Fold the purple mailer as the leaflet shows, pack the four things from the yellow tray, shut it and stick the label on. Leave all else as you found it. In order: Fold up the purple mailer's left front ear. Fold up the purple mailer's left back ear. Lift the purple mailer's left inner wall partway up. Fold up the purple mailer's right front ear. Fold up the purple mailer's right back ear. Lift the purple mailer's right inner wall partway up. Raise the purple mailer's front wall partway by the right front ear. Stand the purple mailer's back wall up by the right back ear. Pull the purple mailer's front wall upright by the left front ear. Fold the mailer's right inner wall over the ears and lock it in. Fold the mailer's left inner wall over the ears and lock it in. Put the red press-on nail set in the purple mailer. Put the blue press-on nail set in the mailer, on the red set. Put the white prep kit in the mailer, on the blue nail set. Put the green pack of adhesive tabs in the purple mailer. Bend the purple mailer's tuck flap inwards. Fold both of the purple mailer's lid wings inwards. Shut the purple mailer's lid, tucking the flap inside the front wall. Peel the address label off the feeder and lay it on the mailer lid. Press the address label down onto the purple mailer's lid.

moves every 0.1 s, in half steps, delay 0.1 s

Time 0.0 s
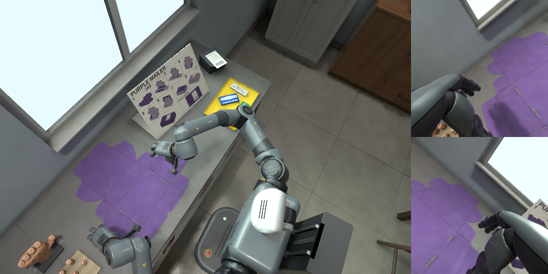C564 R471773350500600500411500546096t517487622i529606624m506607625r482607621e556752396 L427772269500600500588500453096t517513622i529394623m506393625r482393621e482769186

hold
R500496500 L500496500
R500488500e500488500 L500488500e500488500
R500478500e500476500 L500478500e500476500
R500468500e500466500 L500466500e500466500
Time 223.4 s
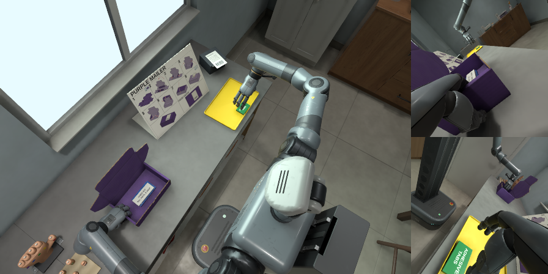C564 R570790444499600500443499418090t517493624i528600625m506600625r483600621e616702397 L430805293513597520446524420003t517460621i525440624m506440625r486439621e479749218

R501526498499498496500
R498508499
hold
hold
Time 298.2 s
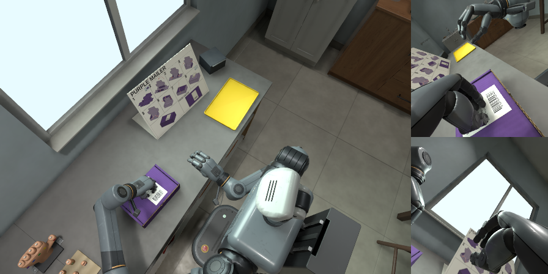C564 R502764344432550553461414531017t517530623i525564625m506564624r486564621e621774357 L457786315507600494439500420012t517467623i525440625m506437626r486440621e459733217

Lm500503499
Lm500502500
Lm500502500
L499506497
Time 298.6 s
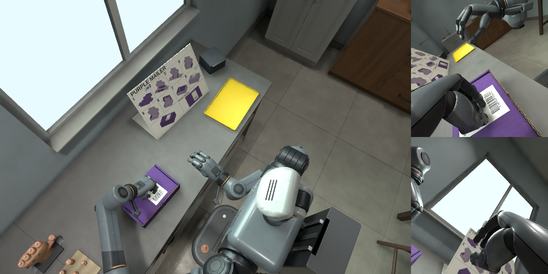C564 R502764345432550553461414531017t517530623i525564625m506564624r486564621e621774357 L458787315508600494439500421010t517467623i525440625m506440624r486440621e459733217

L498508499
L498510499
L499510497
L497512497
Lm500499501
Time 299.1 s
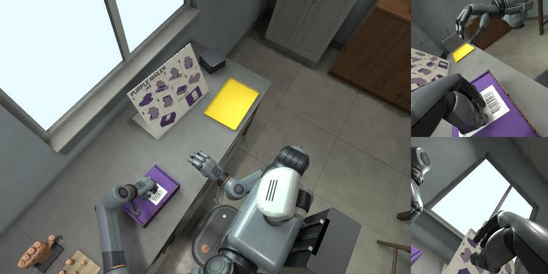C564 R502764345432550553461414531017t517530623i525564625m506564624r486564621e621774357 L458787315508600495439500421010t517467623i525440625m506441623r486440621e459734217

L497512497m500499502r500499500
Lm500498502
L497514497
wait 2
L497506497m500497503
L499498497
L504492493m500497503
L513488487m500497502
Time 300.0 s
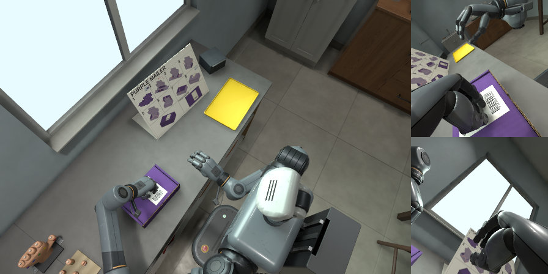C564 R502764345432550553461414531017t517530623i525564625m506564624r486564621e621774357 L458786315508600494439500421010t517467623i525440625m506440625r486439621e459733217

L526490479499498502500m500499500
L535496472m500501498
L529508476
L517518487
